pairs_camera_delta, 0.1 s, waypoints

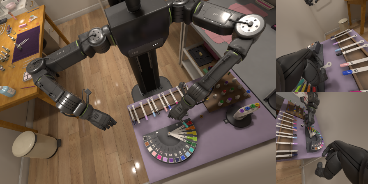R -130 138 648, 20 47 86, 89 28 -36, 10, tips 15 23 91, 15 56 91, 5 37 62, -8 34 55, -18 32 50. L 190 113 747, 11 34 93, 75 -64 15, 0, tips 14 -29 90, 15 -47 92, 5 -37 59, -8 -34 52, -18 -33 47. Base. Camera 809, -20 -47 -86

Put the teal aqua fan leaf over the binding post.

R: position x=+0 y=-1 z=+0 rotation rx=-0.2 ry=+0.3 rz=+0.0 grip=+1 thumb thumb_x=+0 thumb_y=+0 thumb_z=+0 index index_x=+0 index_y=+0 index_z=+0 middle middle_x=-1 middle_y=+0 middle_z=+0 ring ring_x=+0 ring_y=+0 ring_z=+0 little little_x=+0 little_y=+0 little_z=+0 | L: position x=-15 y=+76 z=-37 rotation rx=-3.2 ry=-4.8 rz=-9.5 thumb thumb_x=+1 thumb_y=-3 thumb_z=-1 index index_x=+1 index_y=+3 index_z=-1 middle middle_x=+0 middle_y=+0 middle_z=+1 ring ring_x=+0 ring_y=+0 ring_z=+0 little little_x=+0 little_y=+0 little_z=+1 | base forward=+0 left=+0 turn_left=+0.0
